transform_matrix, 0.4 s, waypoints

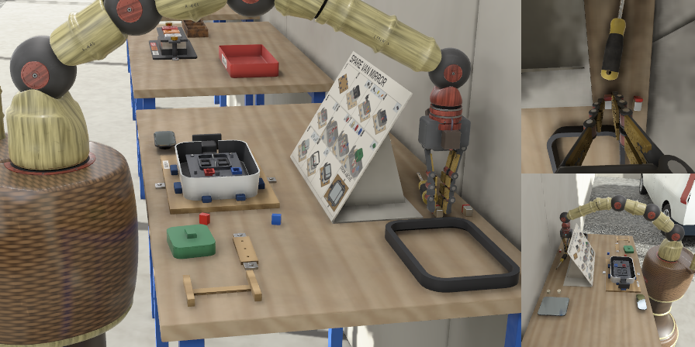R 700 -442 30, 0 0 -100, 93 -38 0, 15. Base. Camera -467 -1617 658, 50 80 -33, 85 -53 1
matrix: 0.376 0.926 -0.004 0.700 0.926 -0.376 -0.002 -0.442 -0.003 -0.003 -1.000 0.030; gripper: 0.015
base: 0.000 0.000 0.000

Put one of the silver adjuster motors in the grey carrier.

matrix: 0.344 0.939 -0.004 0.697 0.939 -0.344 -0.002 -0.450 -0.003 -0.003 -1.000 0.084; gripper: 0.007
